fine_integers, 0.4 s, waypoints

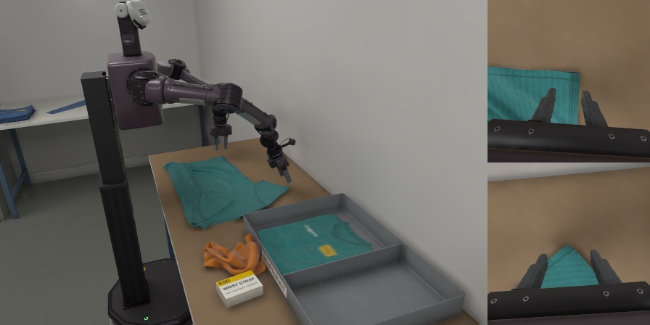R 626 -192 868, 35 0 -94, 2 -100 0, 65. L 448 279 868, -6 0 -100, 100 3 -6, 39. Base. Camera 14 -1662 1645, 25 88 -40, 95 -30 -5
62588,-19185,86773,-30920,-346,-5529,6479,44764,27940,86825,-21585,-22266,648,3906,0,0,0

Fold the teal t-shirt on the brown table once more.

62772,-18684,84207,-30917,-355,-5581,7215,44949,28142,84228,-21615,-22246,643,3906,21,13,-3
